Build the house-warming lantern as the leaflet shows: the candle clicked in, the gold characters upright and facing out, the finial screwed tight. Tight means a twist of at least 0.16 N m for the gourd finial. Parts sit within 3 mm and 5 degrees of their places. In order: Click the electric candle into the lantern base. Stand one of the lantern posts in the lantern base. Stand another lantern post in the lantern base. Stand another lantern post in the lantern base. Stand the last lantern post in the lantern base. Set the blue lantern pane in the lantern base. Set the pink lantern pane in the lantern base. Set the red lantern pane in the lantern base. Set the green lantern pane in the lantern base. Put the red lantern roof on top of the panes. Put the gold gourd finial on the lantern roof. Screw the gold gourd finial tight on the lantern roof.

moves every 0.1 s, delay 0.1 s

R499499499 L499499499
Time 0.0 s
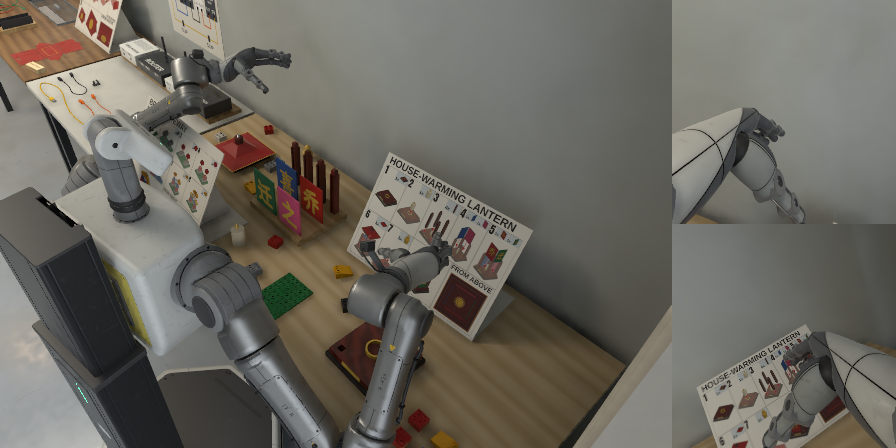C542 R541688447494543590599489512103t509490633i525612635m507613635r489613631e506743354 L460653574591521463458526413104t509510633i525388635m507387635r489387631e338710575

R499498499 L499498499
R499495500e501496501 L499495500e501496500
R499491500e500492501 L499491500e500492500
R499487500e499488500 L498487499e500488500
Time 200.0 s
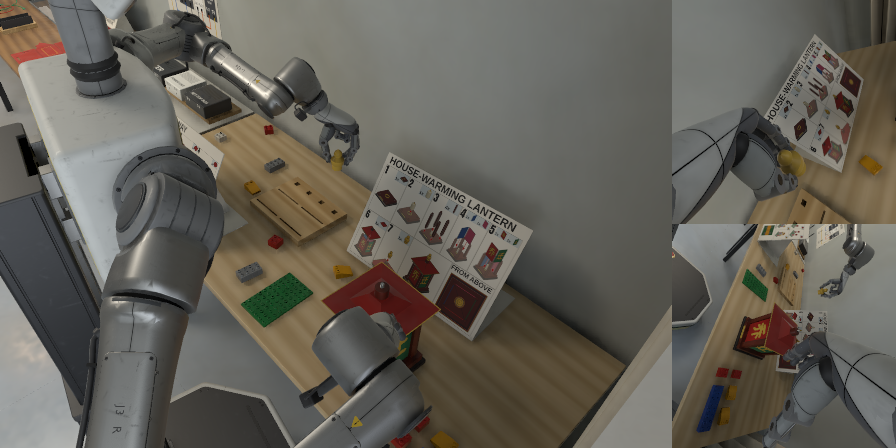C542 R525672360552585496483515597103t509490633i525612635m507613635r489613631e448641281 L505685517495600498400495492021t514475634i526433636m506442632r489453560e410629566

L510491445499508500500t501480495
L510492445499508500500t501480495i497517494
L510493445499508500500t501480495e544509481
L511493444499508500500t501480495e545507479
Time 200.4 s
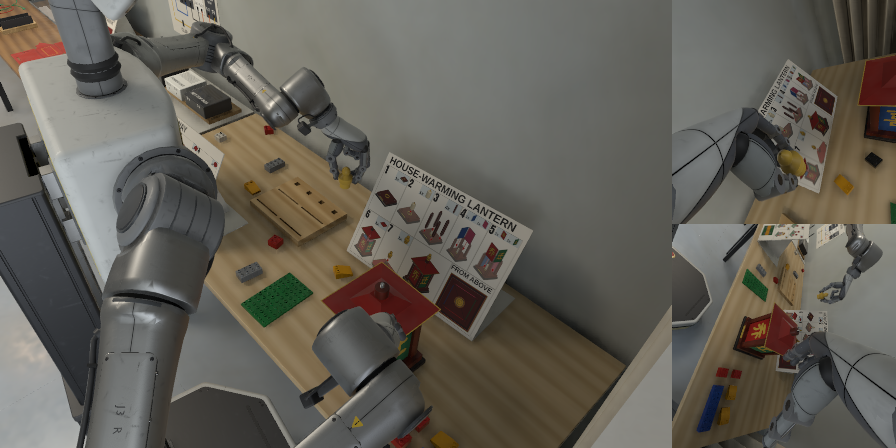C542 R525672360552585496483515597103t509490633i525612635m507613635r489613631e448641281 L510682493495600498400495504021t514475634i527433636m506442632r489453560e428633560

L511493445499507499500t501480495e544507476
L510494445499507499500t501480495e543507473
L510494445499507499500t501480495
L509495445499508500500t500484496i497515495m500502499
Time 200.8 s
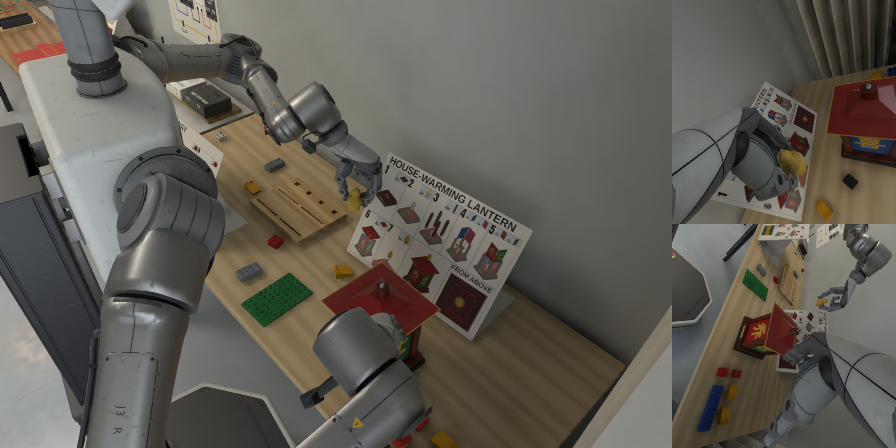C542 R525672360552585496483515597103t509490633i525612635m507613635r489613631e448641281 L515679470495600497401496514021t514475634i527433636m506442632r489453560e447636549

L510496446499508500500t500487498i497514496m501501500
L510496445499507499500t500486497i497514495
L510496446500507499500t501483496i497515495m500502499e536500462
L508497450500507499500t501480495i497515494m500503498e531498464
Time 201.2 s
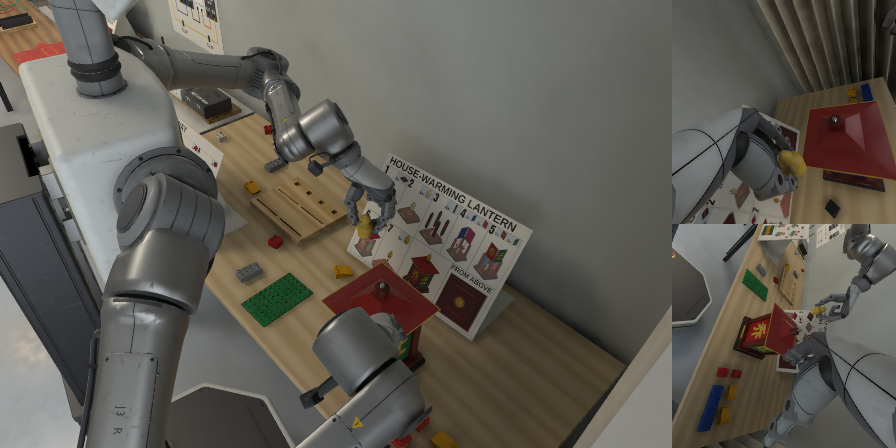C542 R525672360552585496483515597103t509490633i525612635m507613635r489613631e448641281 L519678449495600497403496524022t514476634i527434636m507442633r489453560e459638537

L507498455499506499500t501479495i496516494m500504498e525500467
L506499463499505499500t501479495e520501470
L505499470499504500500t501479495e516500475
L503500477499503499500t501479495
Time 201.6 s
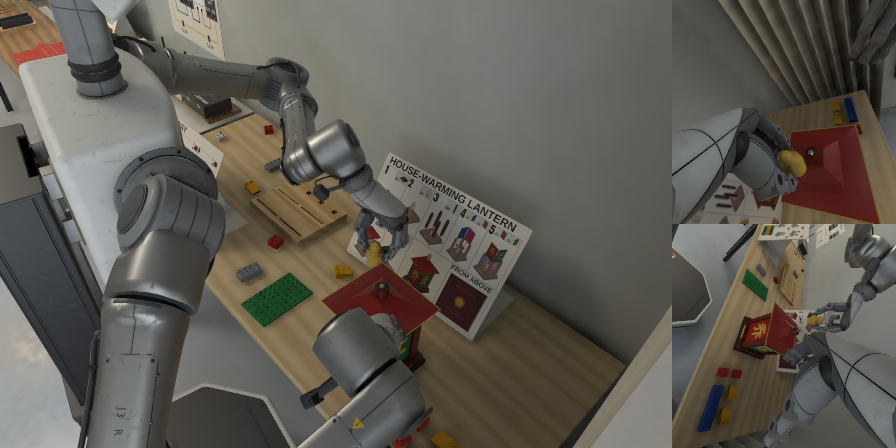C542 R525672360552585496483515597103t509490633i525612635m507613635r489613631e448641281 L523678430495600498405496532021t514475634i526434636m507442632r489453560e471637523

L502500484499502499500t501479495
L500500492t501486497i498513496m499500500
Lt501486497
Lt501486497
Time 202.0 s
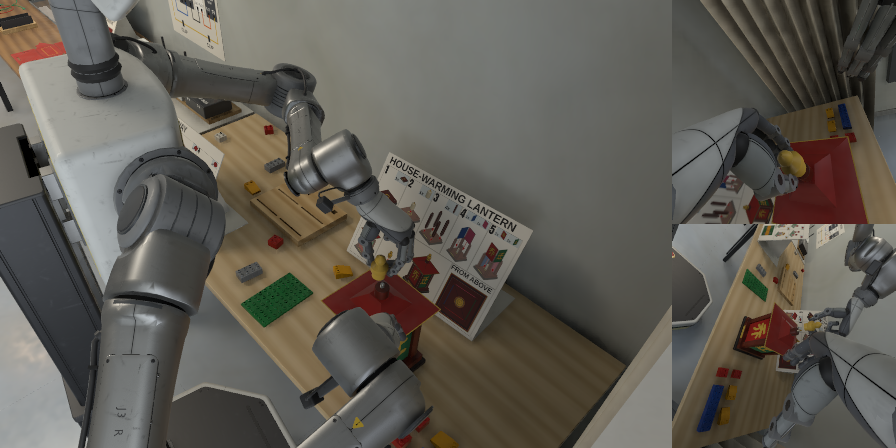C542 R525672360552585496483515597103t509490633i525612635m507613635r489613631e448641281 L525678422495600498406496535022t514475634i526433636m506442632r489453560e474638517

L498499500t501486497
Lt501486497
Lt501486497
L499500501t501486497
L500504501501501499500t500486497m501501499
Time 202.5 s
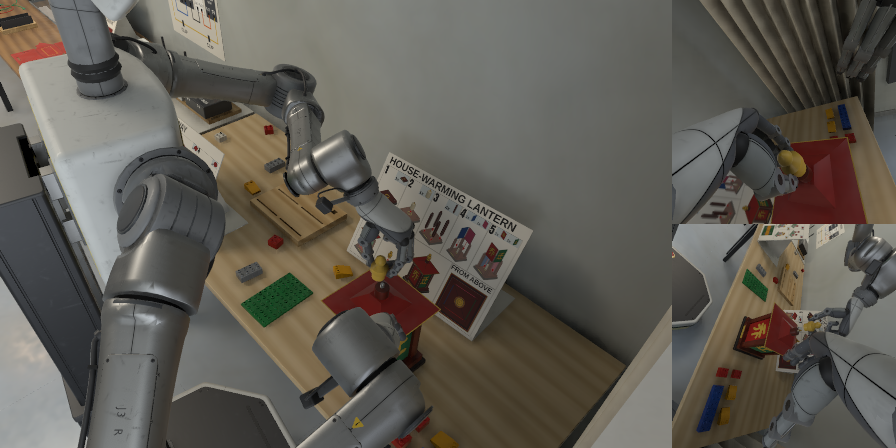C542 R525672360552585496483515597103t509490633i525612635m507613635r489613631e448641281 L525678422495600497406496535022t514475634i526433636m506442633r489453560e474638517

L502508501502501497500t500486497
L503510501502500496500t500486497
L503509501t500486497m500501500
L501508501501500498500t500486497
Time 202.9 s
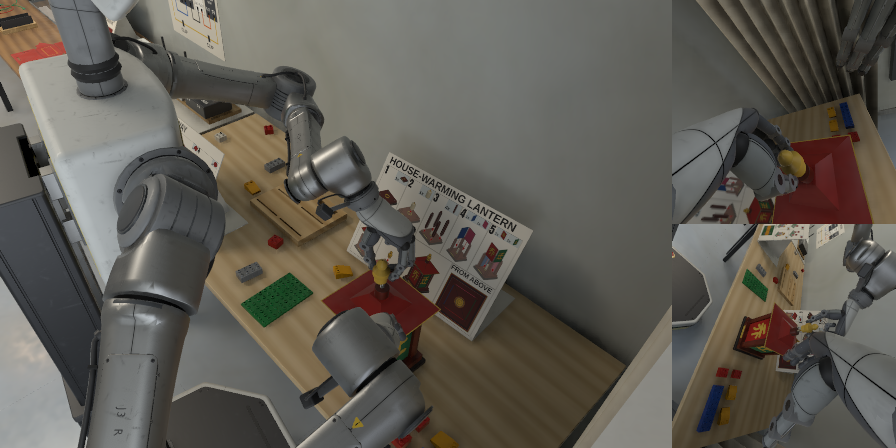C542 R525672360552585496483515597103t509490633i525612635m507613635r489613631e448641281 L526682423499600500407499536022t514475634i526433636m507441632r489453560e473640516

L500506500t501486497
L499505500t501486497
L498504500t501486497
L498504500t501486497
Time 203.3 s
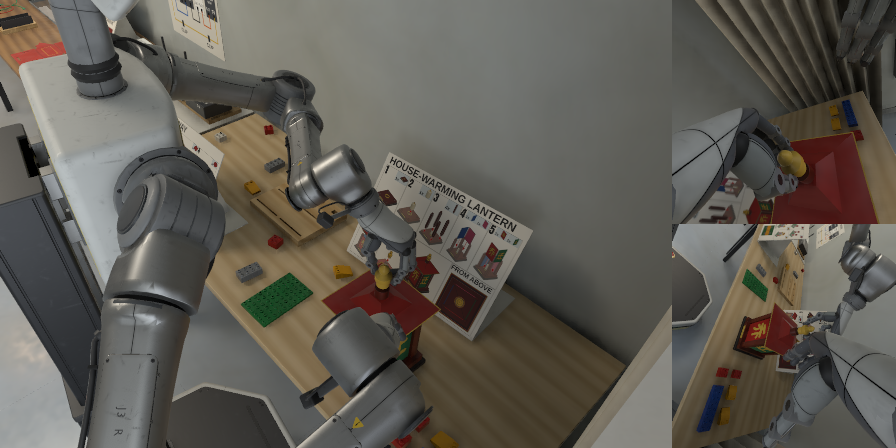C542 R525672360552585496483515597103t509490633i525612635m507613635r489613631e448641281 L527685423500600500407500536022t514475634i526433636m506441633r489453560e473642516

L498504500t501486497
Lt501485497i497514495m500502499
Lt501485497
Lt501483496i497515494m500503498
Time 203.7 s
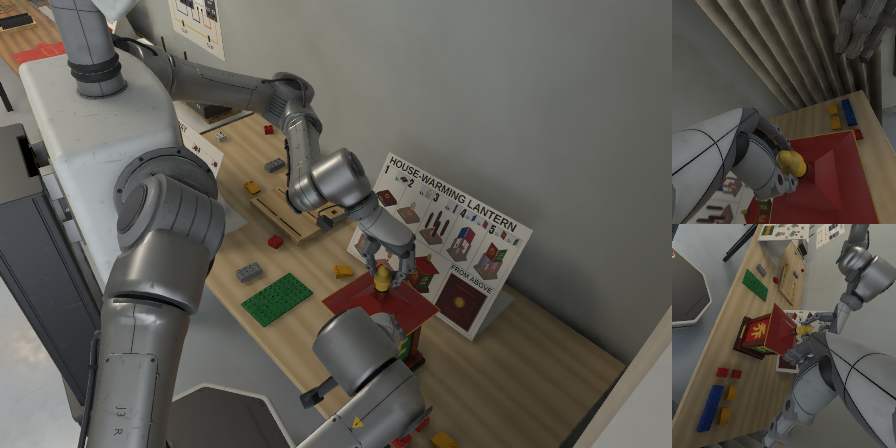C542 R525672360552585496483515597103t509490633i525612635m507613635r489613631e448641281 L527686423500600500407500536022t514476634i526434636m506441633r489453560e472642516

Lt501481495i497516494m500504498
L499500500500503500500t501479495
L499500500500520500500t501479495
L498501501500539500500t501479495e502469520
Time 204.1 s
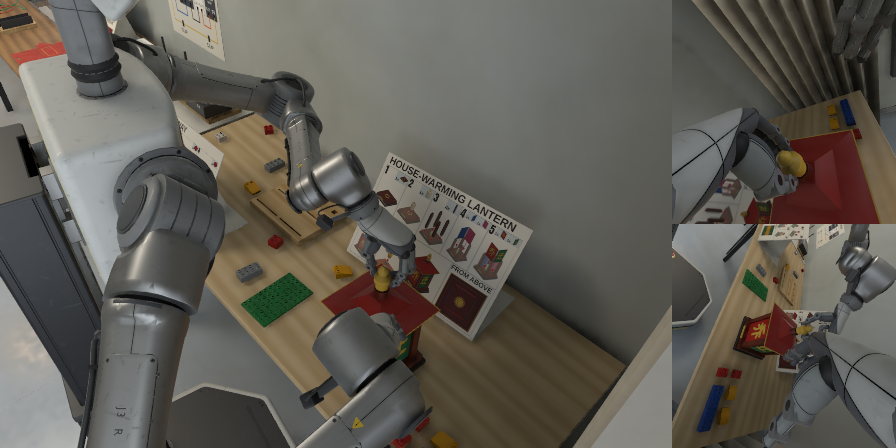C542 R525672360552585496483515597103t509490633i525612635m507613635r489613631e448641281 L527686422500600500411500546021t514476634i525434636m507442632r489453560e472640518

L498501502500549500500t501479495
L499501502500552500500t501480495
L499501502500550501500t501480495e516447496
L500501502499546501500t501480495
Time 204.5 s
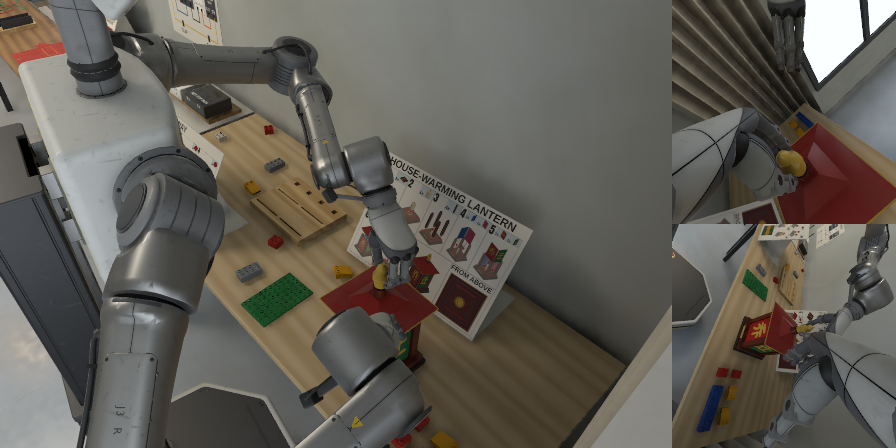C542 R525672360552585496483515597103t509490633i525612635m507613635r489613631e448641281 L527686422500600502464499593021t514475634i525434636m507442632r489453560e477619521

L500501502499546501500t501480495
L499501502500548500500t501480495i498517494
L498501502500550501500t501480496
L498501501500551501500t501481496
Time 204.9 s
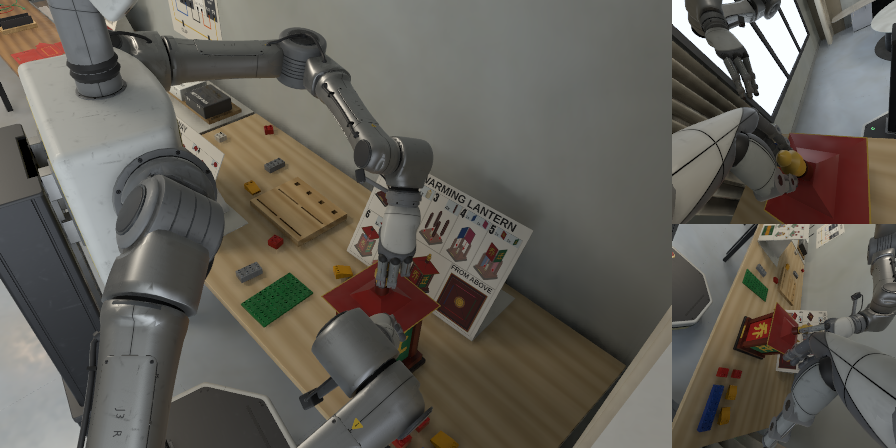C542 R525672360552585496483515597103t509490633i525612635m507613635r489613631e448641281 L527686422501600501522499598021t514475634i526434636m507442632r489453560e481617515

L498501501500552501500t501481496
L498502501501552501500t501480495e517495440
L499502501501552501500t501480495e516483435
L499502501501552500500t501481495i496516494e512477436
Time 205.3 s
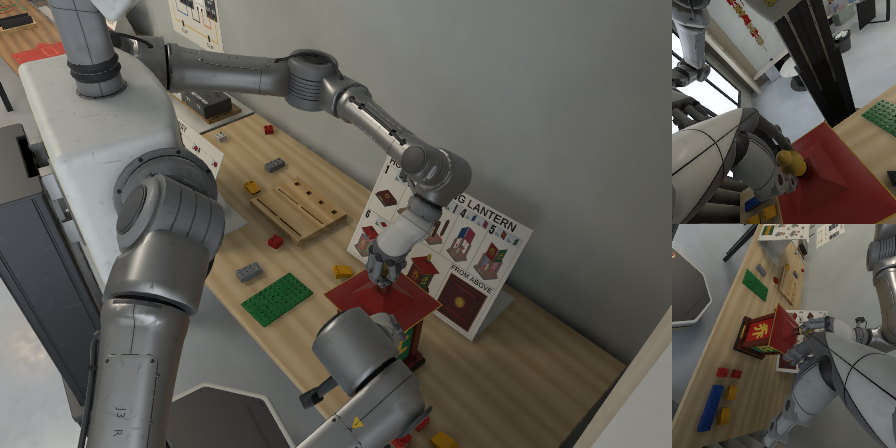C542 R525672360552585496483515597103t509490633i525612635m507613635r489613631e448641281 L527686422500600499587500549021t514475634i527434636m507442632r489453560e489617489

L499502502501540500500t501491499i498508498m500501500
L500502502502521500500t500501500i501500500m500500501
Li501500500m500499500
Lt500501500i500499500
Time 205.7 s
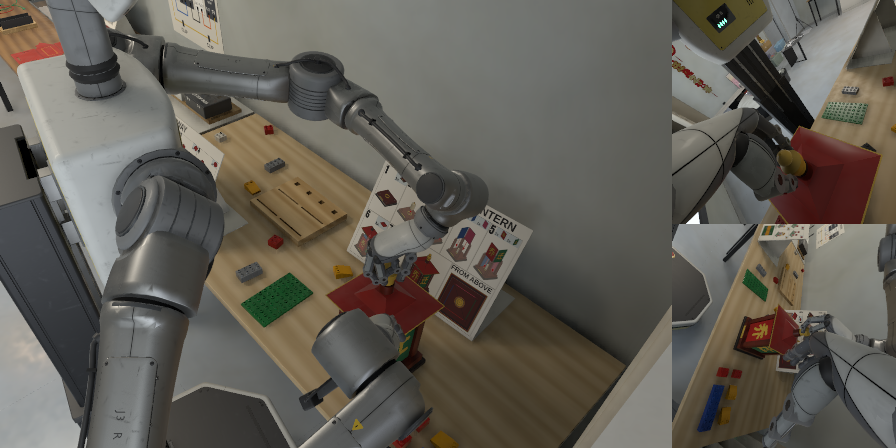C542 R525672360552585496483515597103t509490633i525612635m507613635r489613631e448641281 L527686422500600500599500515023t514476634i528432636m507441633r489453560e490613477

Lt500501500m500499500
L498499501t500502500i499498500m500498500
Lt499505500i500495500m500493501r500501501
Lt499505500i499490499m500483501r500502505
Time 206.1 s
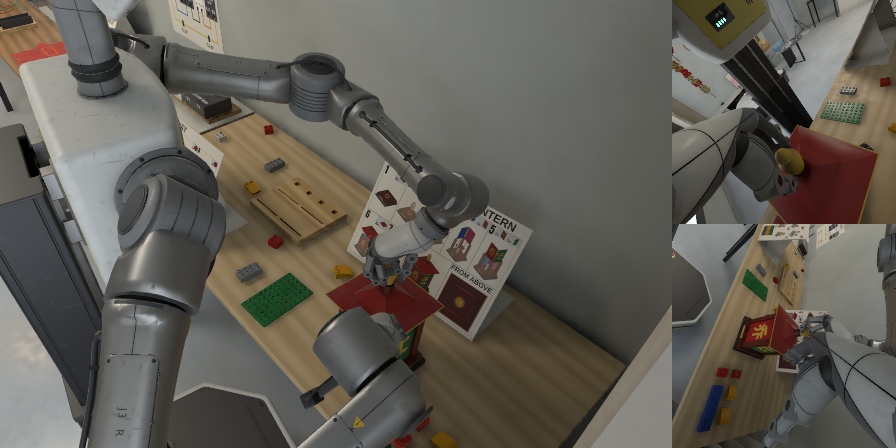C542 R525672360552585496483515597103t509490633i525612635m507613635r489613631e448641281 L527686422500600500599500514026t514477634i527431636m507439633r489453560e490614477

Lt500502500m500480502r500503507
Lt500499500i499494499m500482501r500503507
Lt500497500i499498499m500489501r500501506
Lt501497500i499500500m500499501
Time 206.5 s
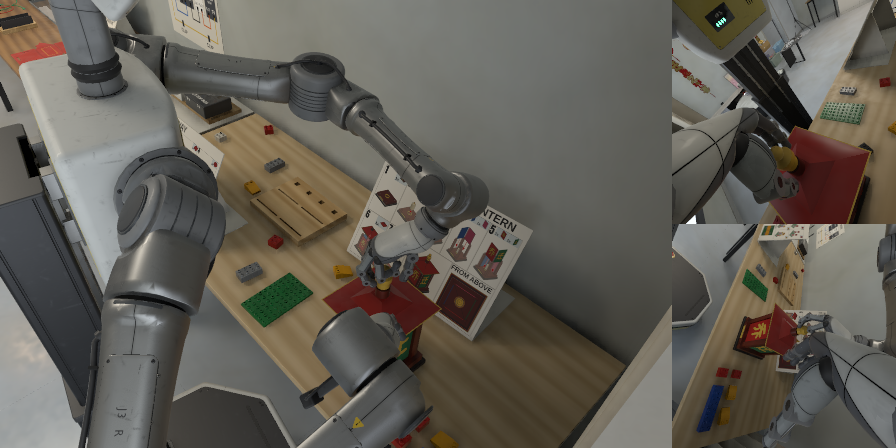C542 R525672360552585496483515597103t509490633i525612635m507613635r489613631e448641281 L527686423500600501599500515045t514480634i526420635m507417634r489457568e490613477

Lt501497500m500505501r500500503
Li499502500m500507500
Li499503500m500505500
hold
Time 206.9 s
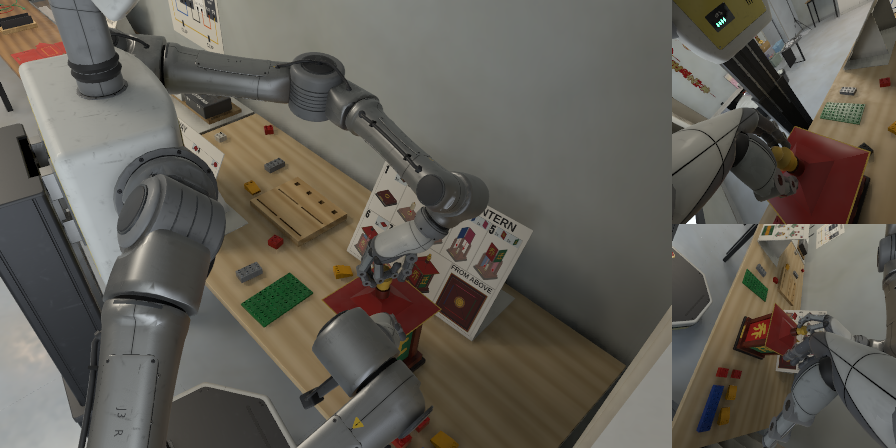C542 R525672360552585496483515597103t509490633i525612635m507613635r489613631e448641281 L527686423500600501599500514040t514477634i525421635m507420635r489457571e490613477

Li500502500m500503500
hold
L498499500
L497499500
L495498499m500502499
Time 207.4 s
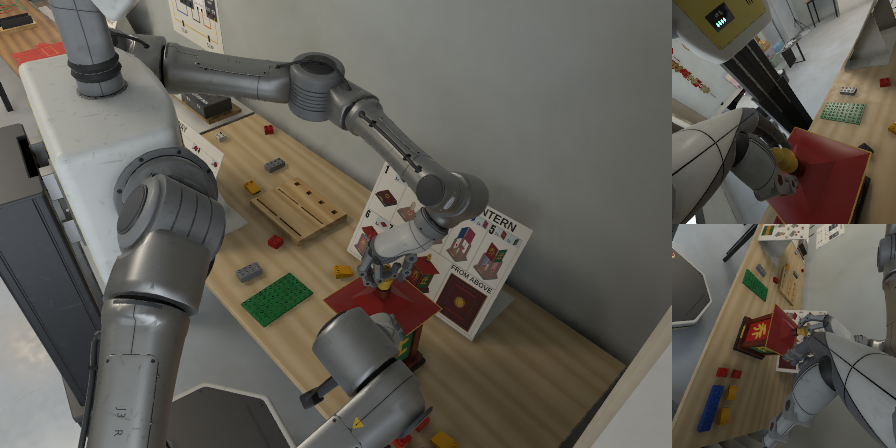C542 R525672360552585496483515597103t509490633i525612635m507613635r489613631e448641281 L527686422500600501599500514038t514477634i525422635m507422636r489457571e490613477

L494498498
L494498498
Li501500500
L497499500m500499500
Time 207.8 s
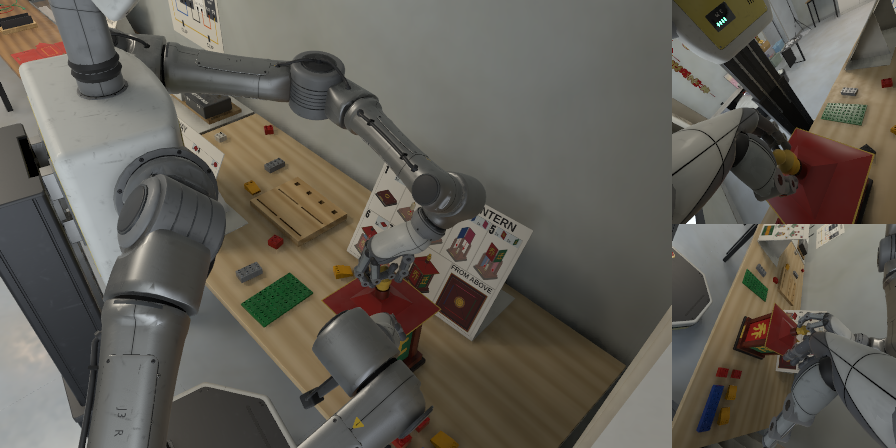C542 R525672360552585496483515597103t509490633i525612635m507613635r489613631e448641281 L525686422500600501599500514037t514476634i525423635m507424635r489457571e490613478

hold
hold
L498499501500478500500e498499519
L498499501500456500500
L499499503499446500500e492496555
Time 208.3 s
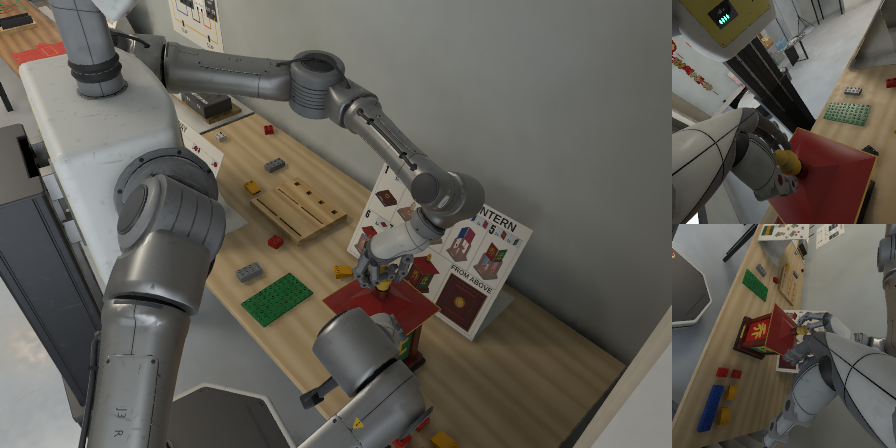C542 R525672360552585496483515597103t509490633i525612635m507613635r489613631e448641281 L525686421500600501597499525037t514476634i526423635m507423635r489457571e490613481

L498499502499444499500
L498498501499444499500e487483554
L498498500498446499500t500498500i500502500m500501500e488473543
L498498499498451499500t501495500i500505500m500504500
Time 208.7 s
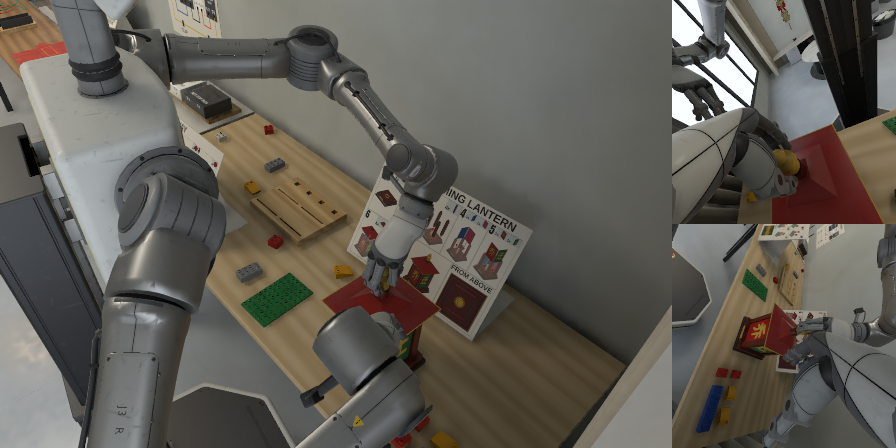C542 R525672360552585496483515597103t509490633i525612635m507613635r489613631e448641281 L525686422500600502541498591037t514476634i526423635m507423635r489457571e485605507

L498499499498457499500e495451509
L497499500498465499500t501496500i500505500m500504500
L497498501498479500500t500501500i499505500m500504501
Li499500500m500504501
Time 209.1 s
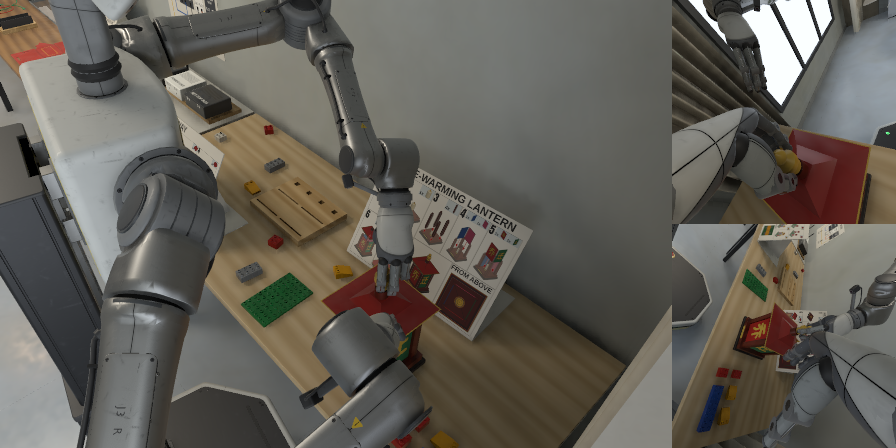C542 R525672360552585496483515597103t509490633i525612635m507613635r489613631e448641281 L525686422500600501485499599030t515473634i526428636m507427635r489457571e484584506

Lm500504500
Lm500506500
L498499501500501499500t501493499i500505499m500503499
L498499500500506499500t501487497i500508498m500505497r500500497
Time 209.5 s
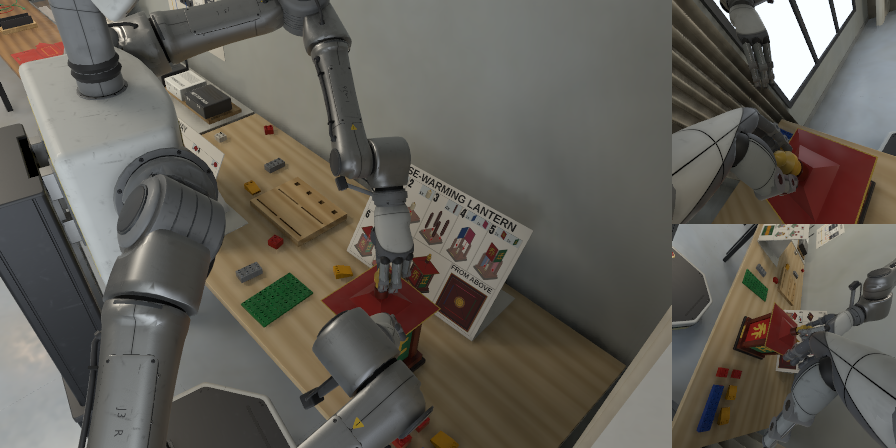C542 R525672360552585496483515597103t509490633i525612635m507613635r489613631e448641281 L525686422500600500482500598030t514475634i525427636m507431636r489457571e484584506

L499500500501520500500t501488498i500507499
L499500501500533500500t501487497m500505497r500500497e502562511
L498499501500543501500t501485496i499508498m500507497r500500497
L498499500500549501500t501483495i498509497m499508497r500500497
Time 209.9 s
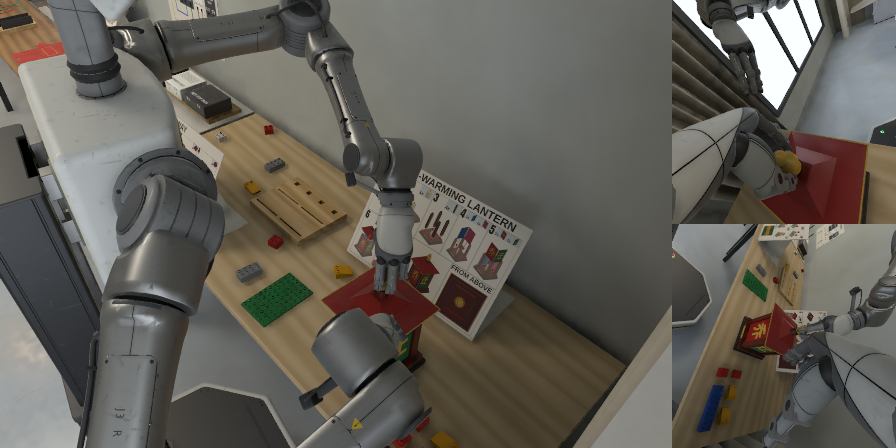C542 R525672360552585496483515597103t509490633i525612635m507613635r489613631e448641281 L525686422501600501508499600027t515473634i526429636m507430635r489457568e484599511

L498499499500553501500t501481495i498511497m499509497r500500497e513529455
L498499499500555500500t502479495i498511497m499510497r500500497
L498499499501555500500t501480495i498512497r500499497e512508439
L498499500501554500500t501480494m500510496r500499497
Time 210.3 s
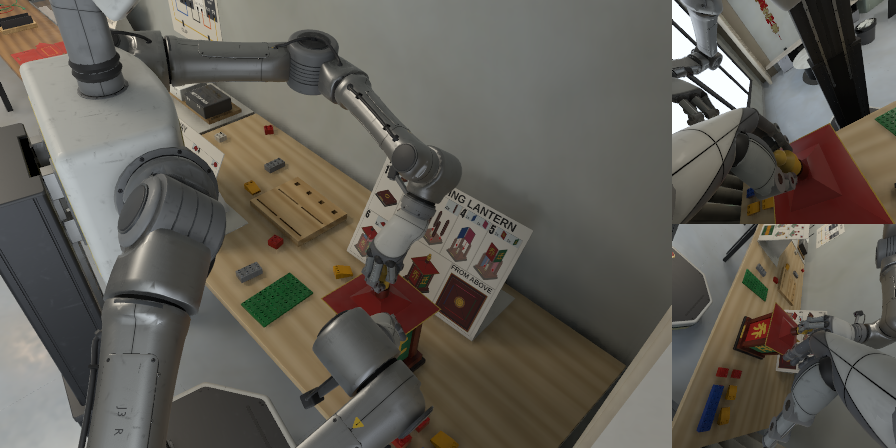C542 R525672360552585496483515597103t509490633i525612635m507613635r489613631e448641281 L525686422501600499580500560026t515472634i526429635m506431635r489457564e489613491

L499499500502543500500t501490498i499506499m500505498r500500499
L498499500502524500500t500500499i501500500m500500499r500501502
Lt500501500m500499500
L499499501501502500500i500499500
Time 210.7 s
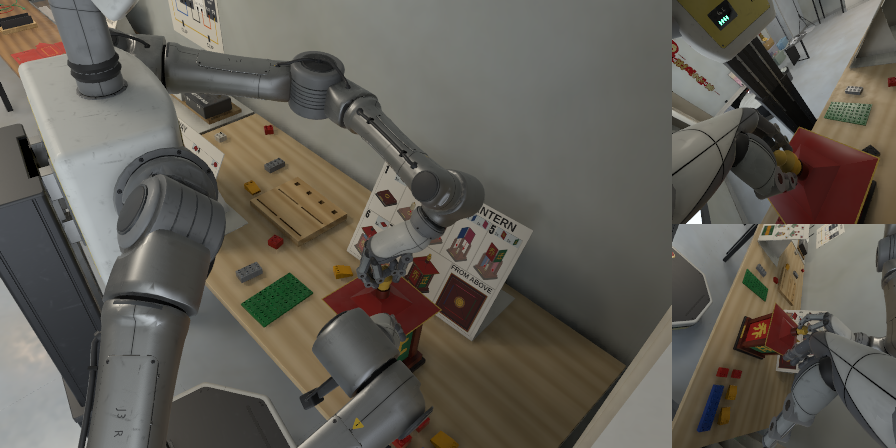C542 R525672360552585496483515597103t509490633i525612635m507613635r489613631e448641281 L525686422500600499599500515028t515474634i526429636m506430635r489457564e490614479

Lt500501500m500499500
Li499499500m500499500
Lt499504500i500496500m500495500
Li500495499
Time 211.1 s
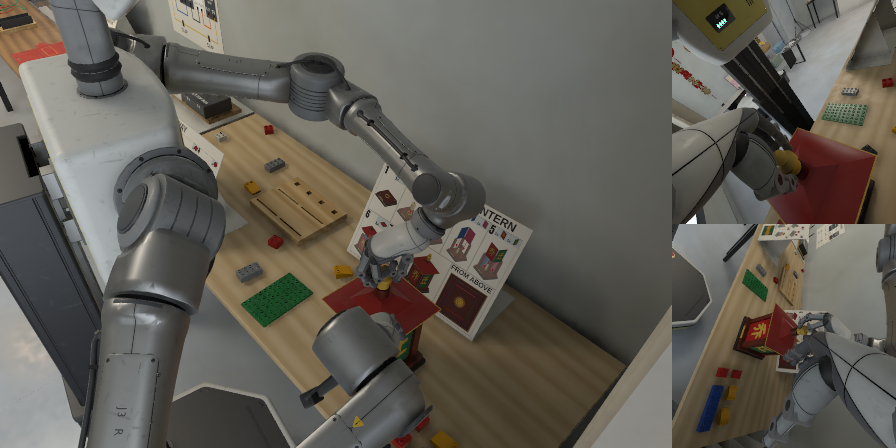C542 R525672360552585496483515597103t509490633i525612635m507613635r489613631e448641281 L525686422500600500599500514031t514475634i526427636m506428635r489457565e490614478

Lt500502500
L498499501500498499500t500499500m500497500r500500502
L498499501500482499500i500499500r500500504e500497514
L498499501500461500500r500500505
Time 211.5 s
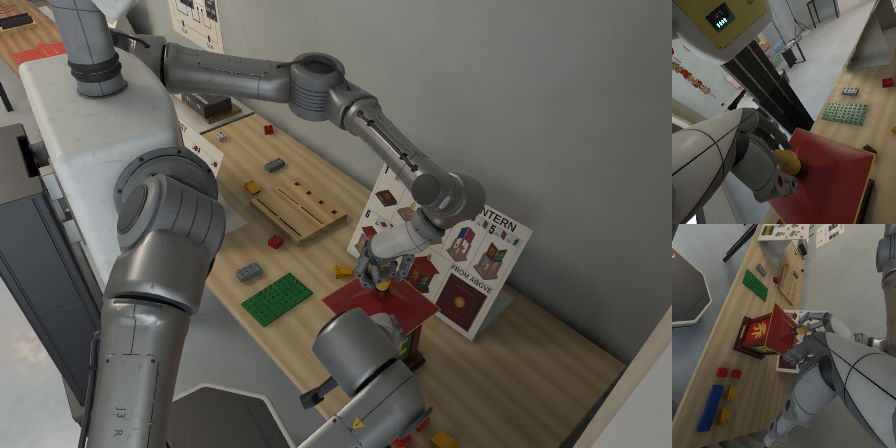C542 R525672360552585496483515597103t509490633i525612635m507613635r489613631e448641281 L525686422500600500599500515038t514477634i526422635m506424635r489457565e490614479

L498499501499448500500r500500504e495497549
L498499502499445500500m501500500
L498498502499444499500e488486554
L498498500499445499500m500501500r500500501
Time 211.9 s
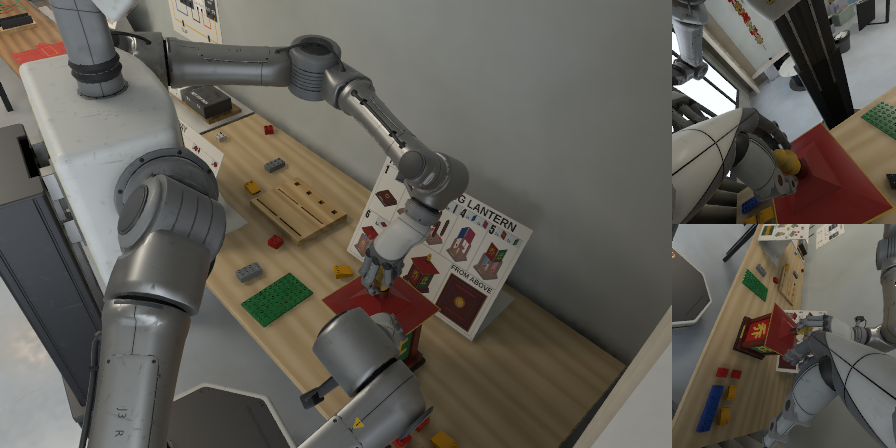C542 R525672360552585496483515597103t509490633i525612635m507613635r489613631e448641281 L525686422500600502562498579038t514476634i526422635m507422635r489457570e486610503

L498498499498450499500t501496500i500504500m500505500e491467532
L498498499498457499500m500505500
L499498500498462499500t501496500i500504500m500505500e498443495
L497498500498475499500t500500501i500504500m500505500
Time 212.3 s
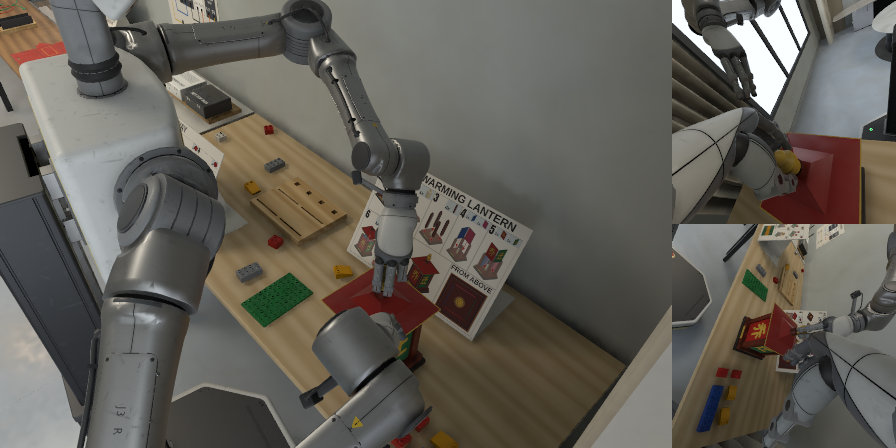C542 R525672360552585496483515597103t509490633i525612635m507613635r489613631e447641281 L525686422500600502498498600031t515473634i526425635m507427636r489457571e484591509

Lt500502500i500504500m500505500
Lt500501500i500504500m500503500
L498499501499500500500i500505500m500500499
Li500505500
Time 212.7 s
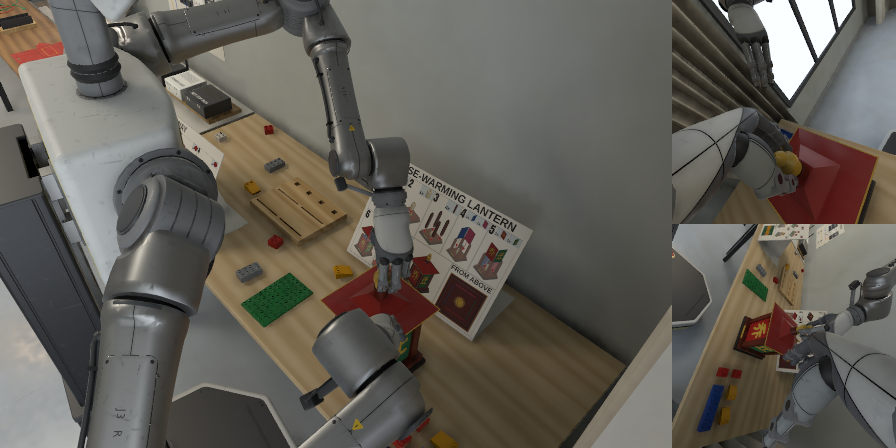C542 R525672360552585496483515597103t509490633i525612635m507613635r489613631e448641281 L525686422500600501483499598030t514476634i526429635m507431636r489457571e484585507

L499499501500503500500t501495499i499501500m500503499
L499500500500515500500t501487497i499504498m500507498r500499498
L499500500500529500500t501484497i498505498m500508498r500500497
L498500501500539500500t501485497i499507498r500500497e503556498
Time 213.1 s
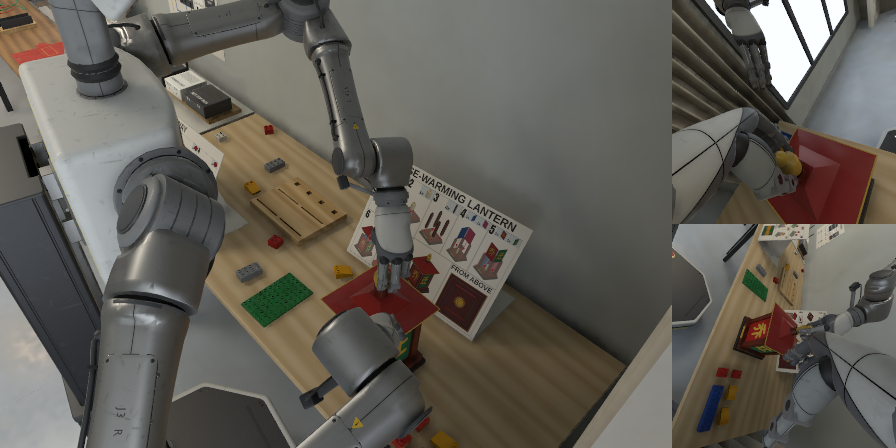C542 R525672360552585496483515597103t509490633i525612635m507613635r489613631e448641281 L525686422500600501496499600027t515474634i526430635m507431635r489456570e483598512

L498499501500546500500t501483496i499508498m499508497r500500497
L498499499500552501500t501482495i499510497m499509496r500500497e513530458
L498500499501555501500t501480495i498511497m499511496r500500497
L499500499501555501500t501479495r500500497
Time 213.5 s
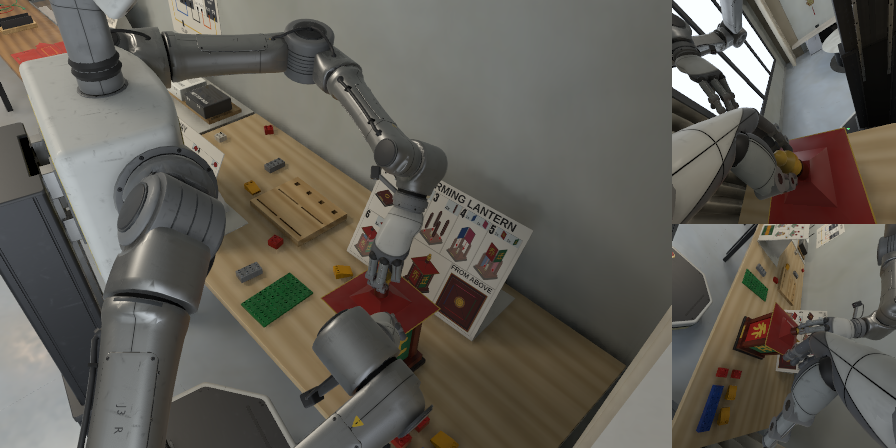C542 R525672360552585496483515597103t509490633i525612635m507613635r489613631e448641281 L525686422501600500560500580026t515473634i526430635m506432635r489456566e487612499

L499499500501554500500t501480494r500499497e511506437
L498499500501549500500t501485497i499508498m500507498r500500498
L498499500502532500500t500496499i500503499m500502499r500500501
L498499500502514500500t500501500i501500500m500500499
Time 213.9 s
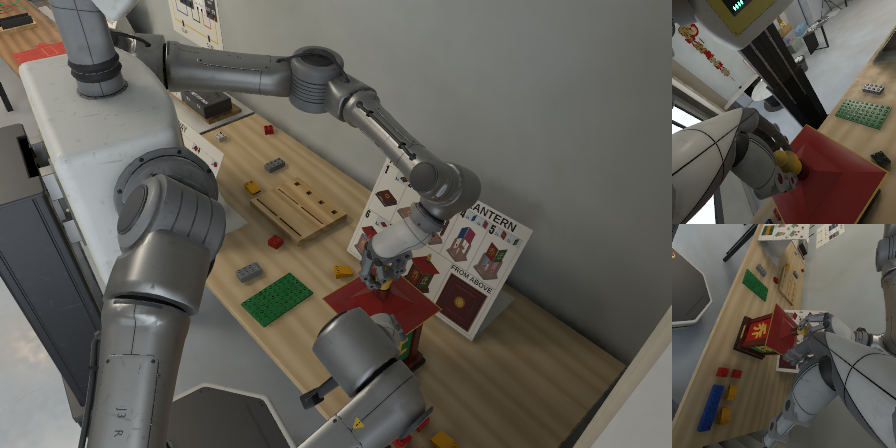C542 R525672360552585496483515597103t509490633i525612635m507613635r489613631e448641281 L525686422500600499598500520026t515473634i525429635m506432635r489456563e490614480

Li500499500m500499500r500500502
Lt500501500m500499500
Li499499500m500499500
Lt500503500i500497500m500497500
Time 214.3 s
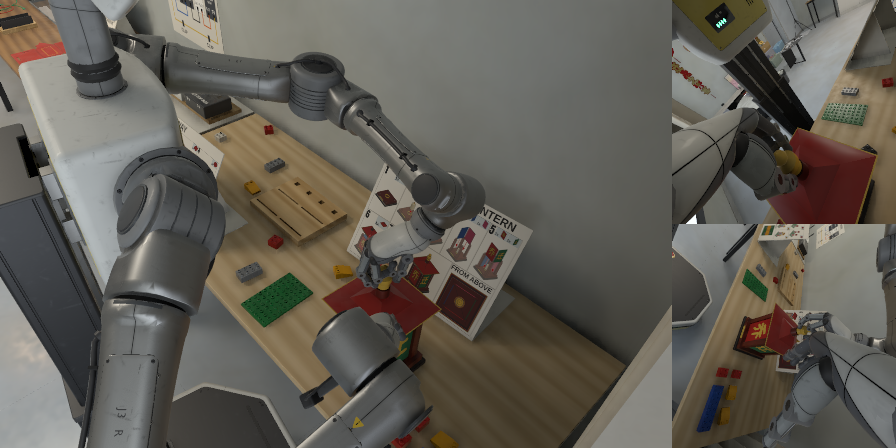C542 R525672360552585496483515597103t509490633i525612635m507613635r489613631e448641281 L525686422500600500599500514030t514475634i526428636m506430635r489456565e490614478

Lt499504500i500495500m500495500
L498499501500499500500t500503500
L498499501500484500500t500501500i500499500e500499511
L498500501500463499500t500499500i500499500m500497500r500500503
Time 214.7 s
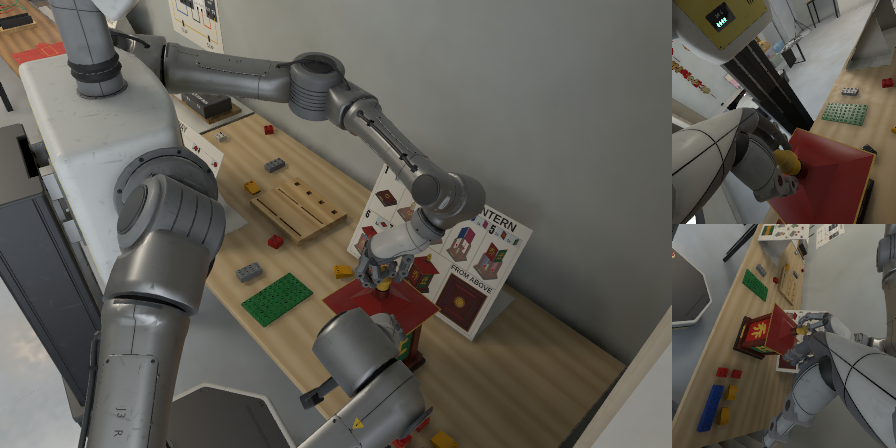C542 R525672360552585496483515597103t509490633i525612635m507613635r489613631e448641281 L525686422500600501599500517038t514478634i526423636m506425635r489456565e490614480

L499499502500449499500r500500504e494498550
L498498502499445500500t500499500m501498500r500500505e489494557
L498498501498444500500t500499500e488488554
L498499500498444499500t500499500i500502500m501501500r500500502
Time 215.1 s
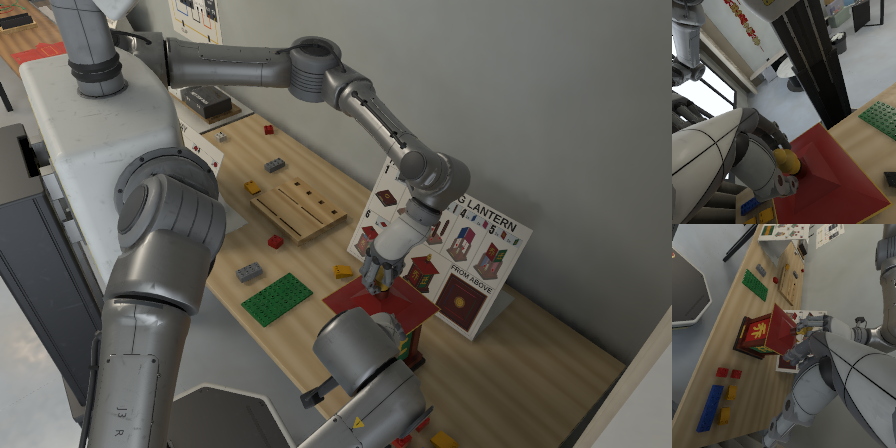C542 R525672360552585496483515597103t509490633i525612635m507613635r489613631e448641281 L525686422500600502571498571038t514477634i526422636m506423635r489456569e488612496

L498498499498450499500t501496500i500505500m500504500e489470536
L497498499498458499500t501495500i500506500m500505500
L498499499499462499500t501495500i500506500m500505500e498446498
L497499500498473499500t501496500i500506500m500505500
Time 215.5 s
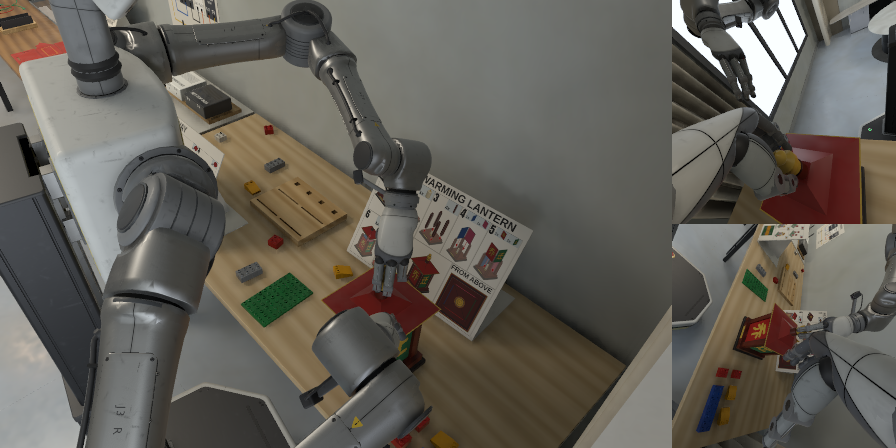C542 R525672360552585496483515597103t509490633i525612635m507613635r489613631e447641281 L525686422500600502500498600031t515474634i526427636m507426635r489456571e484593510

L497497500498488500500t500501500i500501500m500505500
Lm500505500e500493497
Lt501492499i499505499m500502499
Lt502482496i499510497m500505497r500500497
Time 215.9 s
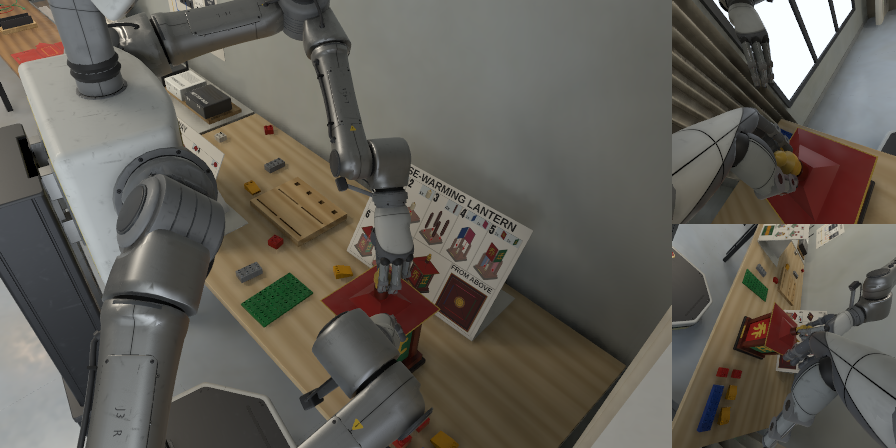C542 R525672360552585496483515597103t509490633i525612635m507613635r489613631e448641281 L525686422499600501483499598030t514476635i526429636m507430636r489456571e484586508

L497499501500502499500t502481496
L498500500500512499500t502483496m499506497r500500497e499536514
L499500500500527500500t502482495i498511497m499507497r500500497
L499499502500539501500t502480495i498512497m499508497r500500497
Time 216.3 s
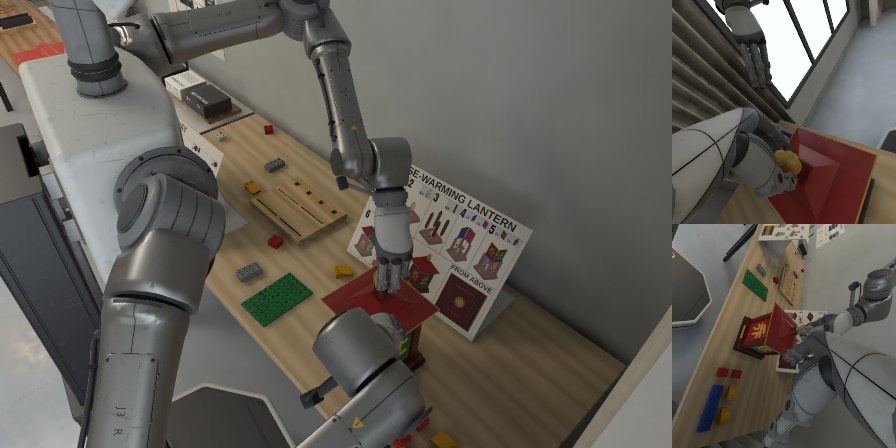C542 R525672360552585496483515597103t509490633i525612635m507613635r489613631e448641281 L525686422501600501489499599026t515473634i526430636m507430635r489456568e483591510

L498499501500547501500t502478494i498513497m500508497r500500497
L498499499500552501500t502477494i498514496m500509497r500499497e511533461
L498499498500554501500t502477494r500499497
L498500498501555501500t502477494r500499497e513506439
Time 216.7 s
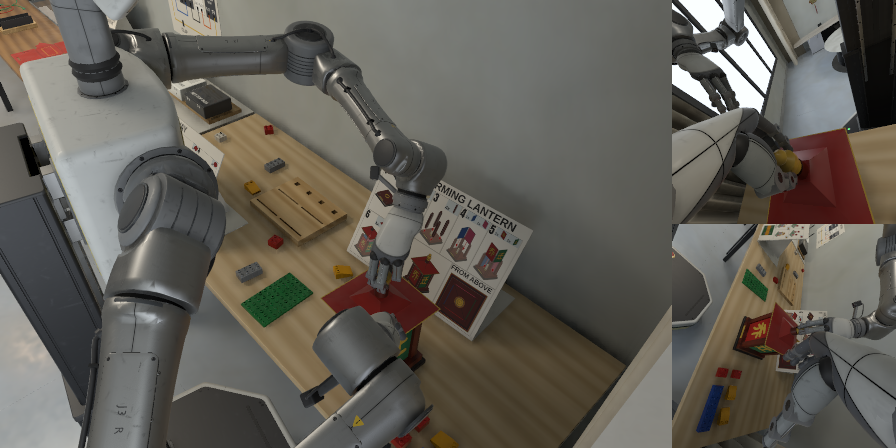C542 R525672360552585496483515597103t509490633i525612635m507613635r489613631e448641281 L525686422501600500550500586026t515472634i527429636m506431635r489456564e486611505

L498499499501555500500t502478493r500499497e512497435
L498499500501551500500t501483495i498511497m500507497r500499499
L498499501501533500500t500494499i499504499m500502499r500500501
L498499501501515500500t500501500i500499500m500499500
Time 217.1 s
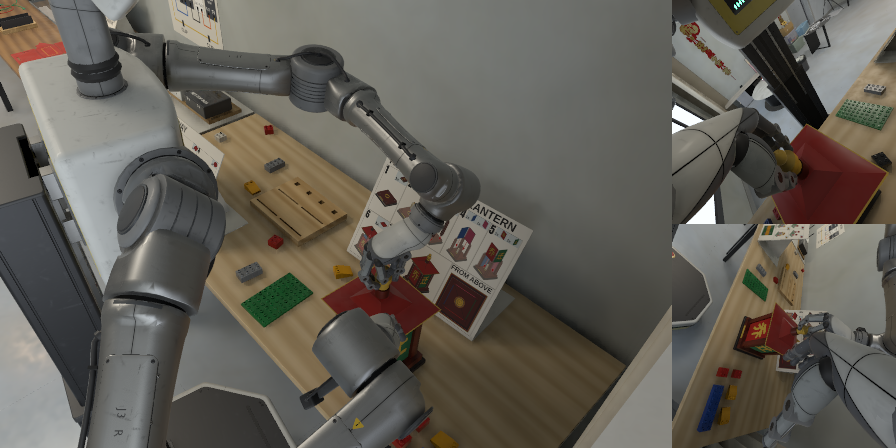C542 R525672360552585496483515597103t509490633i525612635m507613635r489613631e448641281 L525686422500600499596500527026t515472634i527429636m506431635r489455561e490613482

hold
Li500499500m500499500
Lt500501500i500499500m500499500
Lt500503500i500497500m500497500
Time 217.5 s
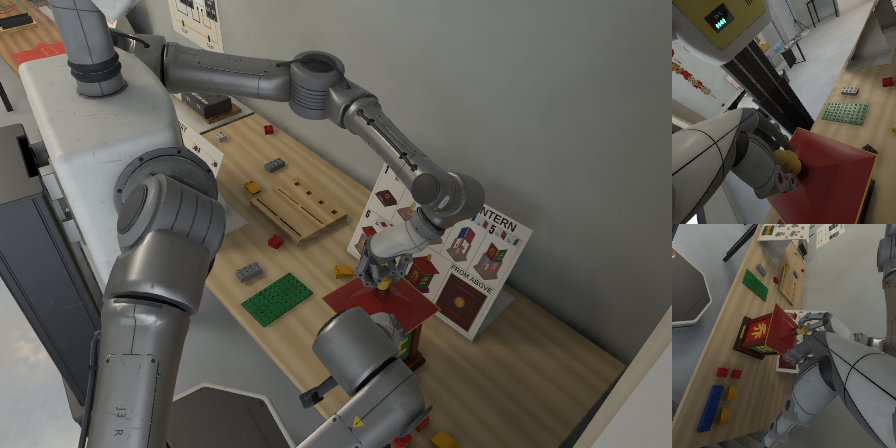C542 R525672360552585496483515597103t509490633i525612635m507613635r489613631e448641281 L525686422500600500599500514029t515474634i527427636m506429635r489455563e490613478

Lt499506500i499492500m500493500r500501503
Lt499504500i499495500m500492500r500501505
L498499500500486500500t500501500i499498499m500495500r500501506e500498508
L499499500500464499500t500498500m500499500r500501505
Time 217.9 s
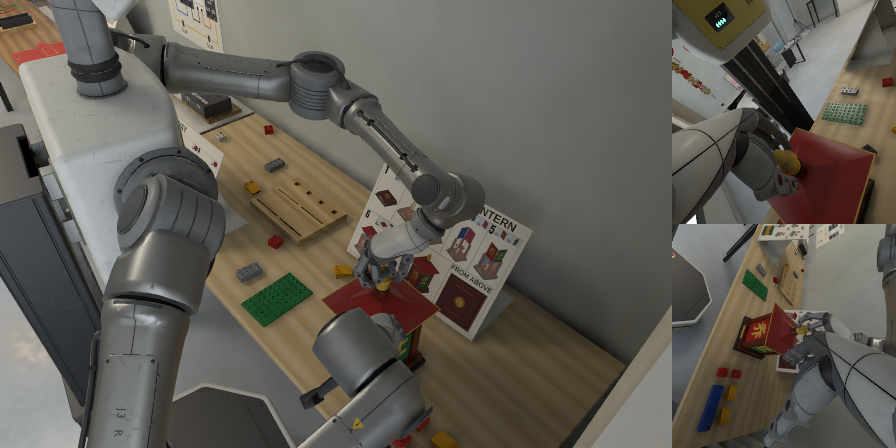C542 R525672360552585496483515597103t509490633i525612635m507613635r489613631e448641281 L525686422500600500599500516041t514478634i526421636m506421635r489456566e490613480

L499499502500450499500m500501500r500500504e494497550
L498499503499445500500
L498499502499444500500e488488554
L498498500499444500500t500499500r500500501
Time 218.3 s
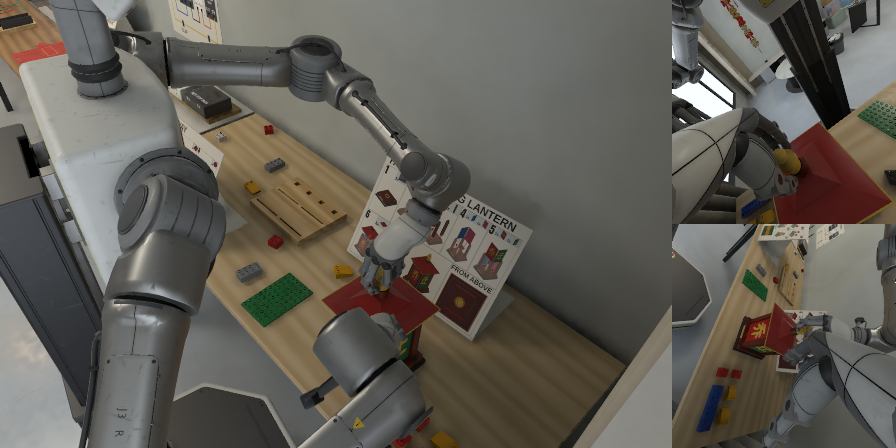C542 R525672360552585496483515597103t509490633i525612635m507613635r489613631e448641281 L525687422500600501564499576038t514476634i526422635m506422635r489456571e487610501

L498498499499449499500t501495500i500503500m500504500e490467534
L497499499498456499500t501494500i500505500m500505500e493454517
L498499500498460499500m500505500
L497498500498473499500t500500499i500505500m500505500
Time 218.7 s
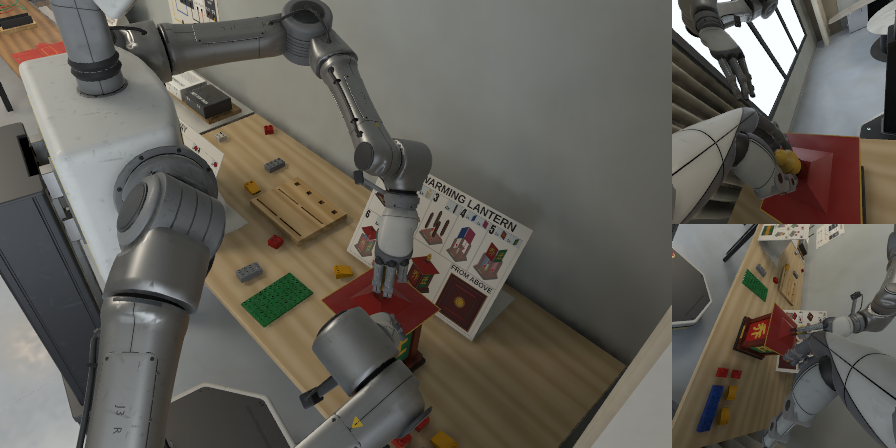C542 R525672360552585496483515597103t509490633i525612635m507613635r489613631e447641281 L525687422500600502500498600031t515473635i526426635m506426635r489456572e484590508

L496497500498488500500i500499500m500505500
L497499501m500505500
Lm500505500
L498499501500501499500t500495500i499504500m500502499r500500499
